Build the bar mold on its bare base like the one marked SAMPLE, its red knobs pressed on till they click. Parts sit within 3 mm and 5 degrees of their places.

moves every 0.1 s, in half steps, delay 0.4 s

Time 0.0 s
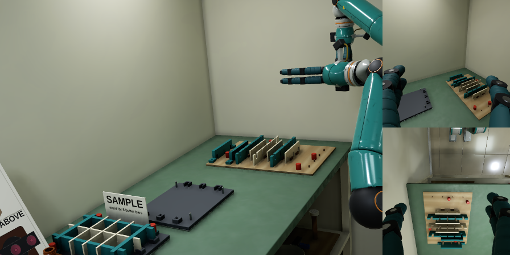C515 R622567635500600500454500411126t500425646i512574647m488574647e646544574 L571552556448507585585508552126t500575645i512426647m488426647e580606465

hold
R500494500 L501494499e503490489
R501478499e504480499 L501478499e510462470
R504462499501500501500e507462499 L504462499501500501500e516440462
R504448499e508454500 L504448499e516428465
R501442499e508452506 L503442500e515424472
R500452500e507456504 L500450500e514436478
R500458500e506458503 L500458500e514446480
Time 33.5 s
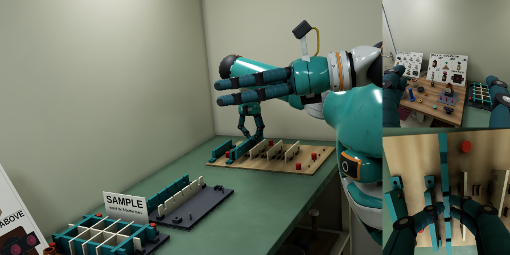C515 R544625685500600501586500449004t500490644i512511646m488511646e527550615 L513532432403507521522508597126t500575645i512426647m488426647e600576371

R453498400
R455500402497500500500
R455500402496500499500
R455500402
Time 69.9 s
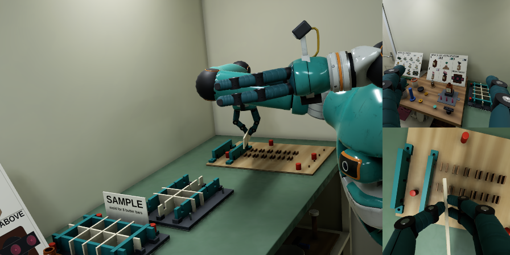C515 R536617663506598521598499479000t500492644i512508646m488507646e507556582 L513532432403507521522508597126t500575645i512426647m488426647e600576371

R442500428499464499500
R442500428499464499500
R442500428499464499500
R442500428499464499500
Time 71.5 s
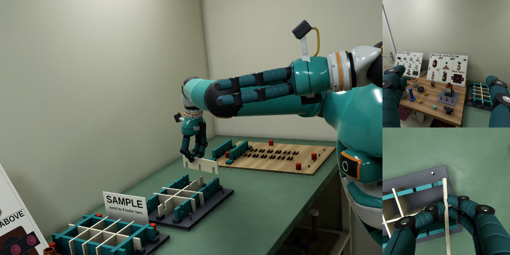C515 R486617602487598517564495577000t500492644i512508646m488507646e515555522 L513532432403507521522508597126t500575645i512426647m488426647e600576371

R490522487e501506496
R496514496
R500504500t500521488m500481490
hold
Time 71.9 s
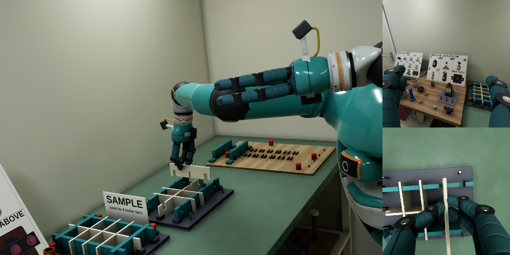C515 R479620593486598514553495585000t500492644i512508646m488507646e517557518 L513532432403507521522508597126t500575645i512426647m488426647e600576371

hold
hold
R500504500503500497500
R500510500507500496500
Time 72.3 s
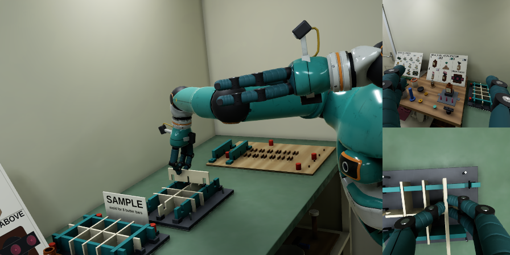C515 R478621593485598514553496585000t500491644i512508646m488507646e517557517 L513532432403507521522508597126t500575645i512426647m488426647e600576371

R499512501507500496500
R499510501
R500508500
R500510500
R500512500
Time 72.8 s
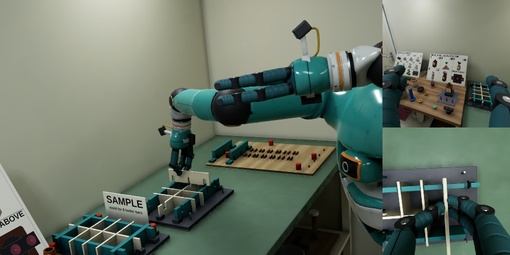C515 R478623593487598518553492585000t500491644i512508646m488507646e517560516 L513532432403507521522508597126t500575645i512426647m488426647e600576371

R500512500
R500510500
R500510500
R500512500
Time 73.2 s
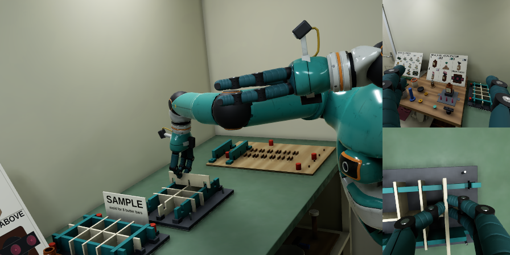C515 R478625593488598518553491585000t500491644i512508646m488507646e517561516 L513532432403507521522508597126t500575645i512426647m488426647e600576371

R500512500
R500512500
R500512500
R500512500
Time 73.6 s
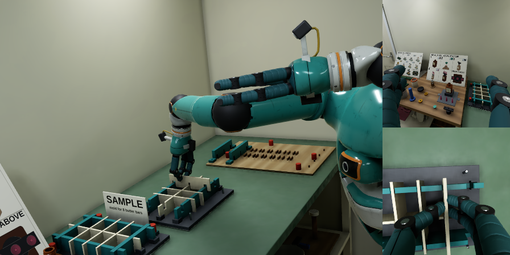C515 R478628593488598518553491585000t500491644i512508646m488507646e517563516 L513532432403507521522508597126t500575645i512426647m488426647e600576371

R500510500
R500510500
R500512500
R500512500
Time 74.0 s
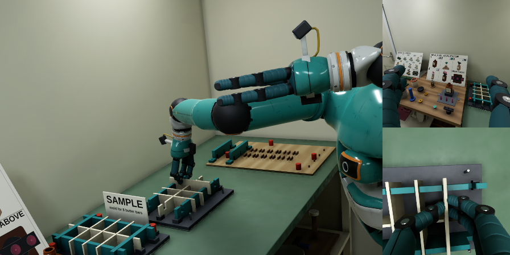C515 R478630593488598518553491585000t500491644i512508646m488507646e517564516 L513532432403507521522508597126t500575645i512426647m488426647e600576371

R500512500
R500508500
R500504500
hold
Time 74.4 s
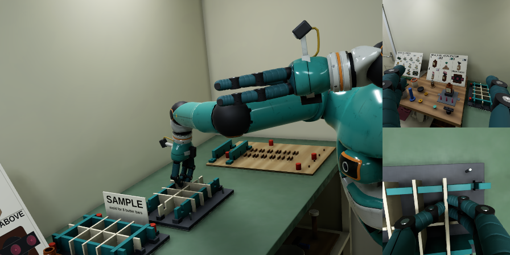C515 R478633593488598518553491585000t500491644i512508646m488507646e517566516 L513532432403507521522508597126t500575645i512426647m488426647e600576371

hold
R499504499t500512495i500490496m500489495
Rt500501500i500499500m500499500
Rt500499500i500501500m500501500
Rt500498500i500502500m500502500
Rt500497499i500503499m500503499
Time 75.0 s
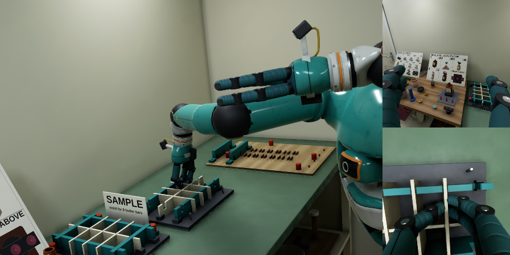C515 R478634593488598518553491585000t500491644i512508646m488507646e517566516 L513532432403507521522508597126t500575645i512426647m488426647e600576371

R500502500
Ri500502500m500502500
Rt500499501i500502501m500503501
R500498500t500496501i500504500m500505500
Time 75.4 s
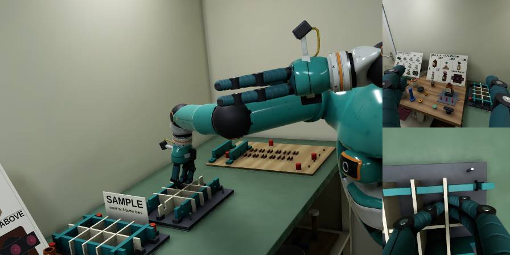C515 R478634593488598518553491585004t500489644i512510646m488510646e517567516 L513532432403507521522508597126t500575645i512426647m488426647e600576371

R500480500t500496501i500504500m500504500
R501456501
R510440516499506501500
R522436534497512506500e493452521
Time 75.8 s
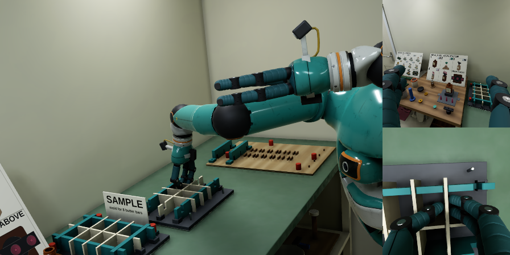C515 R478634593488598518552491585010t500486645i512513646m488513646e517567516 L513532432403507521522508597126t500575645i512426647m488426647e600576371

R534454556496522510500e485458534
R541482569494530514500e480472542
R546498576493532515500
R546500576493534515500
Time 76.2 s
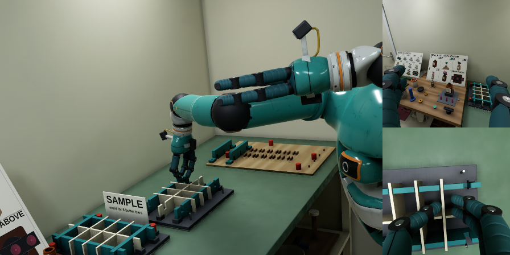C515 R480623596486598517556493582015t500483645i512516646m488516646e516559518 L513532432403507521522508597126t500575645i512426647m488426647e600576371

R547500574494534517500
R547500574496534515500
R546500576494534514500
R546502576494536511500
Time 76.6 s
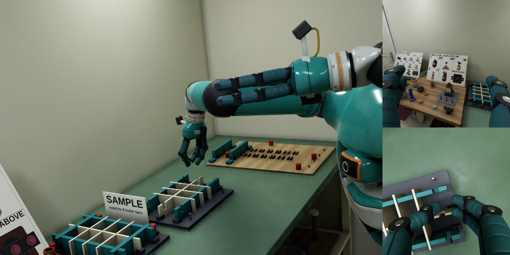C515 R490620611480597516574504567015t500483645i512516646m488516646e511554529 L513532432403507521522508597126t500575645i512426647m488426647e600576371

R547502577496536507500
R547500577497538506500e490492573
R548500579499538504500
R548500579497538503500
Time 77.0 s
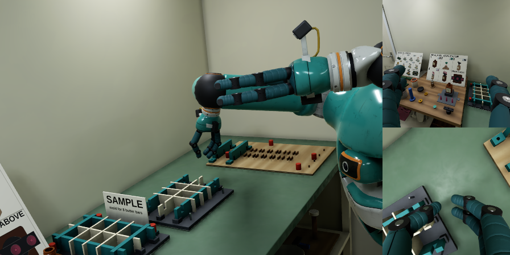C515 R499620627474595518588515546015t500483645i512516646m488516646e507553545 L513532432403507521522508597126t500575645i512426647m488426647e600576371

R546500576497538500500
R543498573497536497500
R541498569497536494500
R539500566494536491500
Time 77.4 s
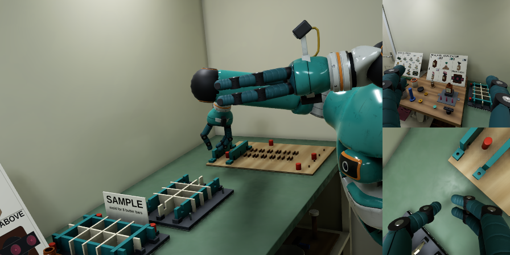C515 R510620644476594523596519519015t500483645i512516646m488516646e505552561 L513532432403507521522508597126t500575645i512426647m488426647e600576371

R537500564495536489500
R536500563496536487500
R536498563496536487500
R536500563495536489500
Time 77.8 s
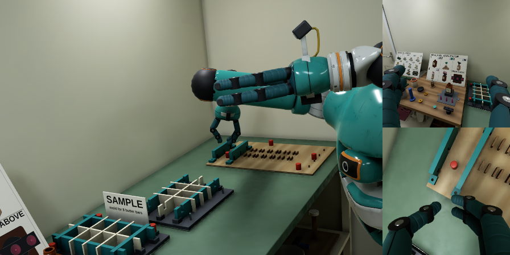C515 R519620659487596525598516492015t500483645i512516646m488516646e506555575 L513532432403507521522508597126t500575645i512426647m488426647e600576371

R534504561496534490500
R532508556496530490500
R525520546497522494500
R519532534499514496500
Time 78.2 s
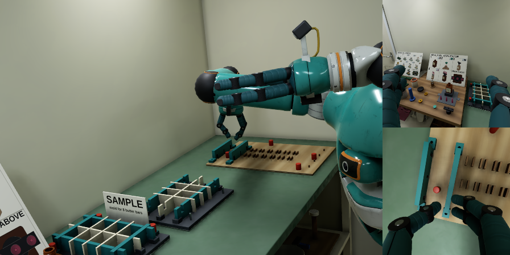C515 R527620673502598522594506465015t500483645i512516646m488516646e509559589 L513532432403507521522508597126t500575645i512426647m488426647e600576371

R511536520
R506532509
R501520501501500501500
R500506500
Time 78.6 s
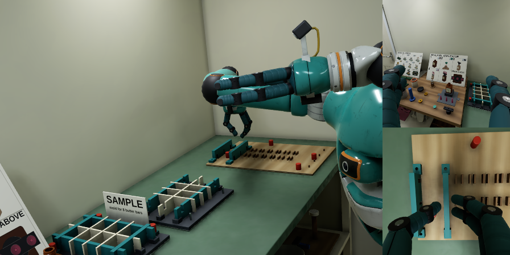C515 R533625683511598518586500449015t500483645i512516646m488516646e514563600 L513532432403507521522508597126t500575645i512426647m488426647e600576371

hold
hold
R499510501500498500500
R499518501
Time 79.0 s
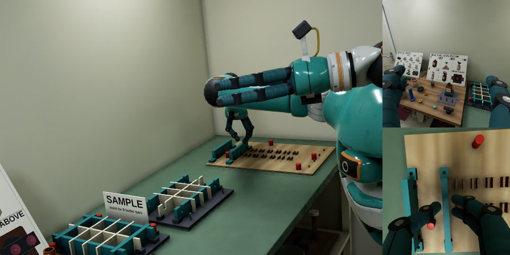C515 R534629684511598518586500449015t500483645i512516646m488516646e514565601 L513532432403507521522508597126t500575645i512426647m488426647e600576371

R499522501
R500522500
R500518500
R500512500
R499506501
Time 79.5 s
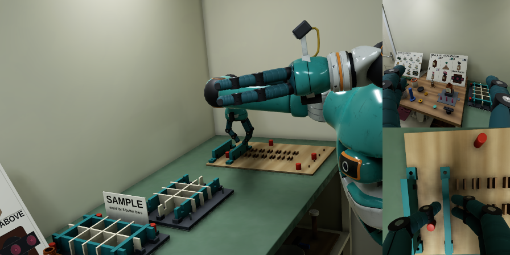C515 R534632684511598518586500450015t500483645i512516646m488516646e514567601 L513532432403507521522508597126t500575645i512426647m488426647e600576371

hold
R500500500
hold
Rt500503500i500496500m500496500
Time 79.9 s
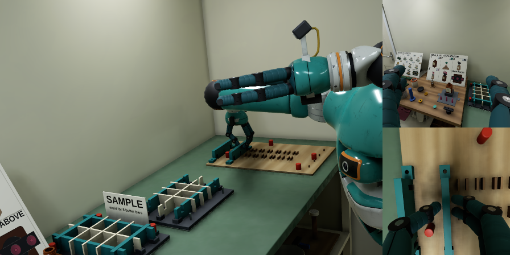C515 R534635684511598518586500450015t500483645i512516646m488516646e514568602 L513532432403507521522508597126t500575645i512426647m488426647e600576371

Rt500504500
Ri500496500m500496500
Rt500504500i500495500m500495500
Rt500503499i500497499m500497499
Rt500513494i500490496m500490496
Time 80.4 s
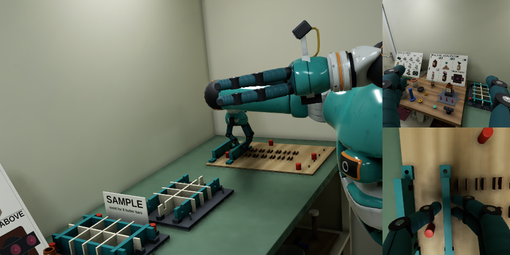C515 R534635684511598518586500450011t500485645i512514646m488514646e514568602 L513532432403507521522508597126t500575645i512426647m488426647e600576371

Rt500521489i500484492m500484492
Rt500523487i500482491m500482491
Rt500523487i500482491m500481491
Rt500523488i500482492
hold
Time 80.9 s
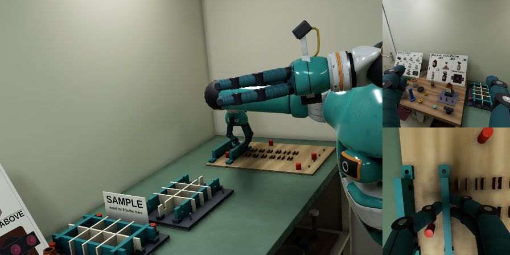C515 R533635684511598518586500450007t500488645i512511646m488511646e514568602 L513532432403507521522508597126t500575645i512426647m488426647e600576371

hold
R500476500
R501448499
R501422499
R501404499
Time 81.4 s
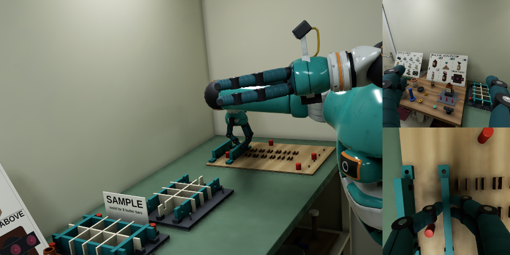C515 R533635684511598518586500450006t500488644i512511646m488511646e514568602 L513532432403507521522508597126t500575645i512426647m488426647e600576371

R500396497
R496398490499498499500
R478424463499488499500
R460456433499478499500
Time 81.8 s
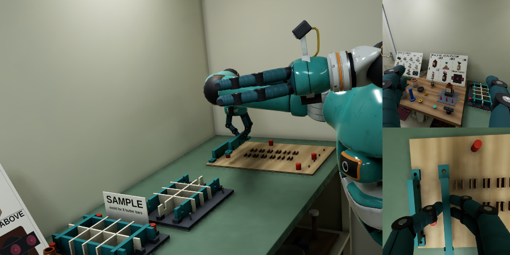C515 R533620684511598519586500450006t500488644i512511646m488511646e514561601 L513532432403507521522508597126t500575645i512426647m488426647e600576371

R448480414500470500500
R445492409501466499500
R445500409500466497500
R445500409499466499500
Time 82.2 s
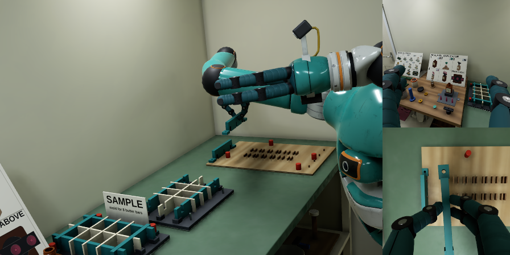C515 R529603677510598519590499457006t500488644i512511646m488511646e511555593 L513532432403507521522508597126t500575645i512426647m488426647e600576371

R446500407499466499500
R445500406499466499500
R445500406499466499500
R443500407499466499500
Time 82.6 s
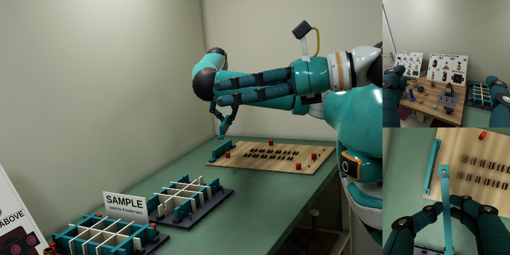C515 R517602657505597522598499481006t500488644i512511646m488511646e506554572 L513532432403507521522508597126t500575645i512426647m488426647e600576371

R443500407499466499500
R443500407499466499500
R445500406499466499500
R446500407499466499500
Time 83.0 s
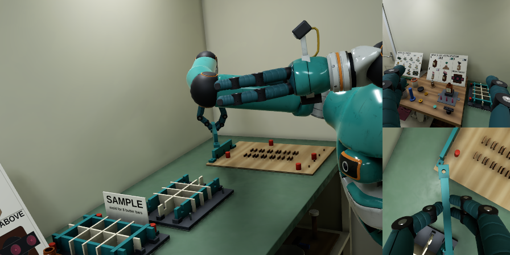C515 R505602637500597523600498507006t500488644i512511646m488511646e505554550 L513532432403507521522508597126t500575645i512426647m488426647e600576371

R445500409499466499500
R443500407499466499500
R443500407499466499500
R445498406499466499500
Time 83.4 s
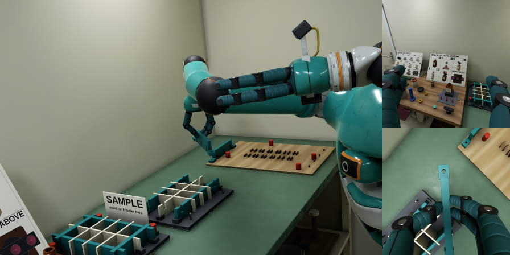C515 R493602617496597522595497532006t500488644i512511646m488511646e510555532 L513532432403507521522508597126t500575645i512426647m488426647e600576371

R446498407500466500500
R446500407500464500500
R443500407499464499500
R443500407499466499500
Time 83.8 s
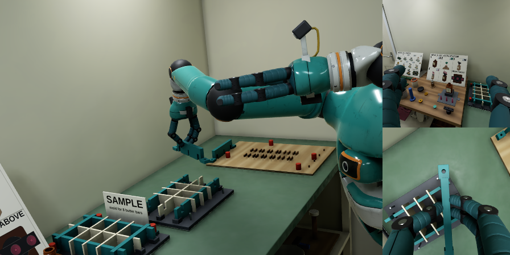C515 R481602597491598520583496555006t500488644i512511646m488511646e516557519 L513532432403507521522508597126t500575645i512426647m488426647e600576371

R445504409500466500500
R449512413500468500500
R463538436499478501500
R478564466
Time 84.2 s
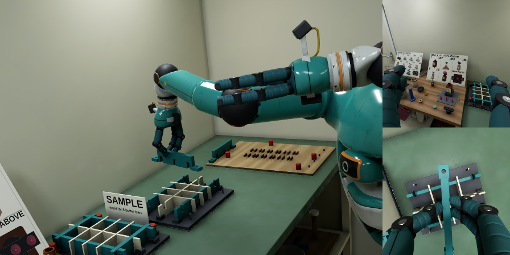C515 R469602577487598517566495575006t500488644i512511646m488511646e522558510 L513532432403507521522508597126t500575645i512426647m488426647e600576371

R490572487
R497562497
R501546499500498500500t500522489i500481491e501518499
R501532501e500510500
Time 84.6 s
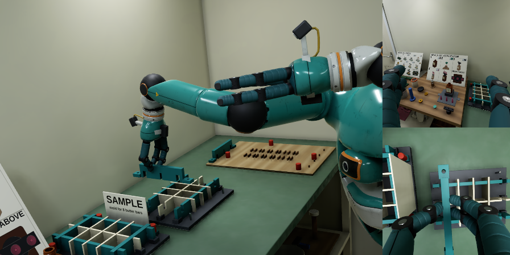C515 R460610563485598515553495585006t500488644i512511646m488511646e525563506 L513532432403507521522508597126t500575645i512426647m488426647e600576371

R501516501500500500500
hold
hold
hold
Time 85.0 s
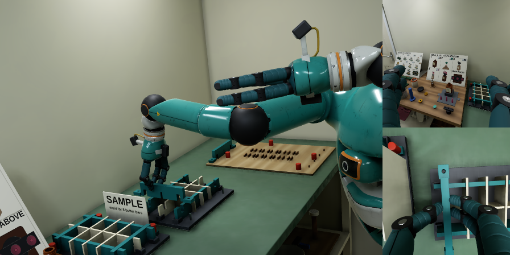C515 R460621562484598515552495585006t500488644i512511646m488511646e525568506 L513532432403507521522508597126t500575645i512426647m488426647e600576371

R500500500
R499504501
R497506503500502500500
R497508503
R499508501
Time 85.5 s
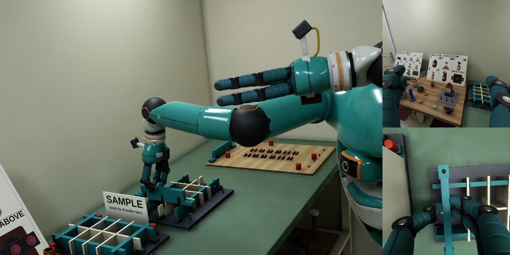C515 R460622562485598515553495585006t500488644i512511646m488511646e525569506 L513532432403507521522508597126t500575645i512426647m488426647e600576371

R500510500
R500510500
R500512500
R500512500
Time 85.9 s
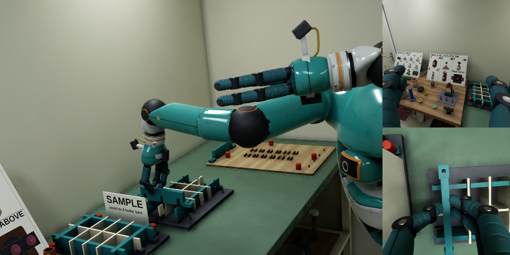C515 R460623563485598515553495584006t500488644i512511646m488511646e525570506 L513532432403507521522508597126t500575645i512426647m488426647e600576371

R500510500
R500510500
R500510500
R501512499
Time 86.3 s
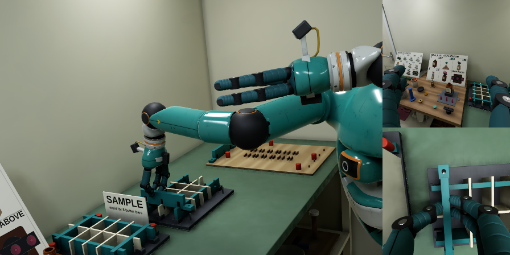C515 R460626563485598515553495584006t500488644i512511646m488511646e525571506 L513532432403507521522508597126t500575645i512426647m488426647e600576371

R501512499
R500512500
R500512500
R500512500
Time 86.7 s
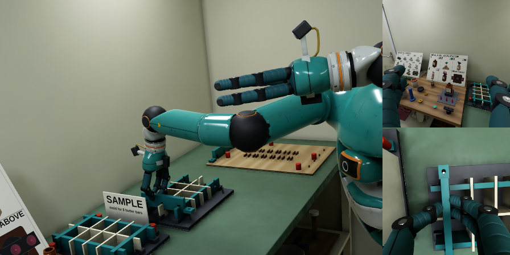C515 R460628563485598515553495584006t500488644i512511646m488511646e525572506 L513532432403507521522508597126t500575645i512426647m488426647e600576371

R500510500
R500510500
R500510500
R500512500
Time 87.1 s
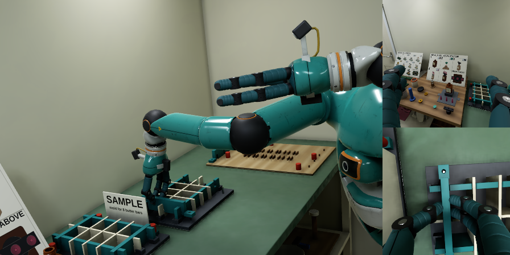C515 R460631563485598515553495584006t500488644i512511646m488511646e525574506 L513532432403507521522508597126t500575645i512426647m488426647e600576371

R500508500
hold
hold
R500502500t500514494i500487495m500487495
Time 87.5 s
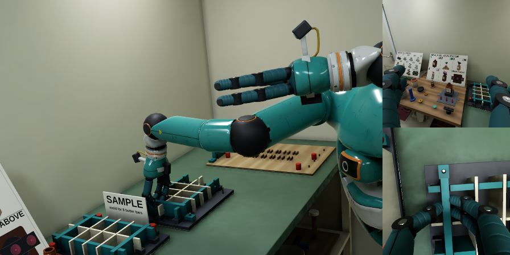C515 R460633563485598515553495584006t500488644i512511646m488511646e525575506 L513532432403507521522508597126t500575645i512426647m488426647e600576371

Rt500503499i500497499m500497499
Rt500499500i500501500m500501500
Rt500498500i500502500m500502500
Rt500498500i500502500m500502500
hold
R500496500
R500476500i500501500m500501500
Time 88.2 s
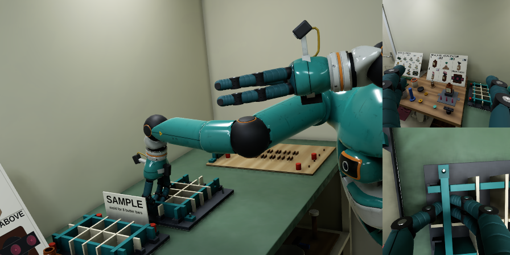C515 R460634563485598515553495584010t500486645i512513646m488513647e525575506 L513532432403507521522508597126t500575645i512426647m488426647e600576371

R501452504500502500500t500499500i500502500m500502500
R511438526497506503500t500498500
R525438551496512507500
R534460578494522511500e483468520
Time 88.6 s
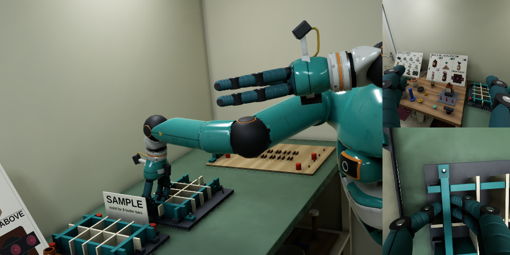C515 R460632563485598515553495584012t500485645i512514647m488514647e525575506 L513532432403507521522508597126t500575645i512426647m488426647e600576371

R542488593491528511500e476478529
R545502601491530511500e468486539
R545500604491530514500
R545500601491530514500
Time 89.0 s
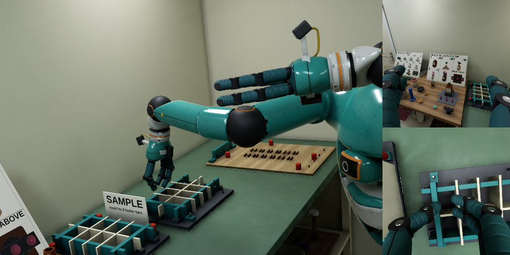C515 R464620573481597514561501579016t500483645i512516647m488516647e523568508 L513532432403507521522508597126t500575645i512426647m488426647e600576371

R548500601491532514500
R545502601493532513500
R545500601494532511500
R545500601496532507500
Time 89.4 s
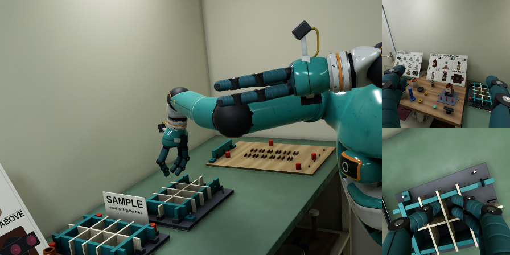C515 R474620594474596512577513563016t500483645i512516647m488516647e515565519 L513532432403507521522508597126t500575645i512426647m488426647e600576371

R544500600499532504500e473494579
R544500600499532501500e478496580
R545500601499532501500e482498582
R545500601499532501500e486500583
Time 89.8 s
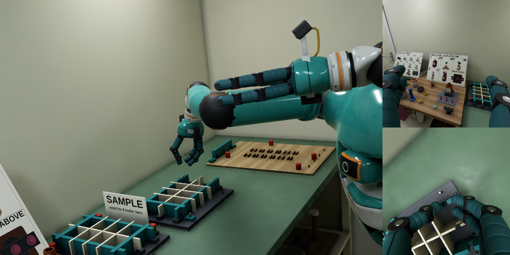C515 R484620616470594514588522542016t500483645i512516647m488516647e508563535 L513532432403507521522508597126t500575645i512426647m488426647e600576371

R544500600500534500500e492502583
R541500594501534496500
R538498588504534490500
R537500587506534486500
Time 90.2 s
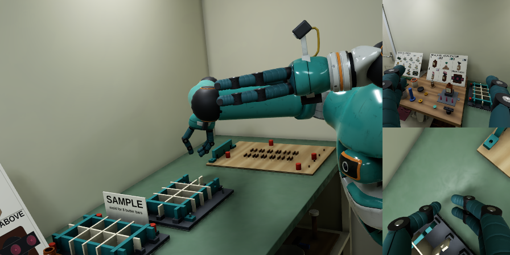C515 R493620638472594519595524520016t500483645i512516647m488516647e504562553 L513532432403507521522508597126t500575645i512426647m488426647e600576371

R535500585506534486500
R535500585506534486500
R535498585506536486500
R535498585504536485500
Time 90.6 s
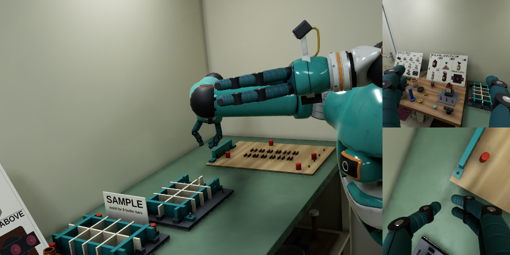C515 R502620658485595527598517495016t500483645i512516647m488516647e504565569 L513532432403507521522508597126t500575645i512426647m488426647e600576371

R534500584504534485500
R533504580504532487500
R530510571504528490500
R522524554504520493500
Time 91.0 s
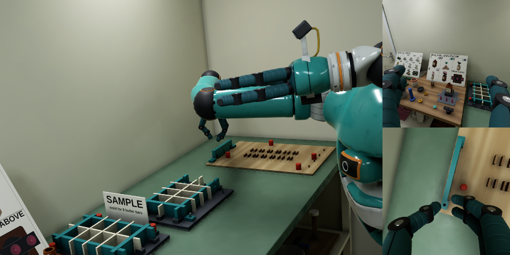C515 R510620676503595531595507470016t500483645i512516647m488516647e507570584 L513532432403507521522508597126t500575645i512426647m488426647e600576371

R512538536501510496500
R507538518501504499500
R506530509
R501518501
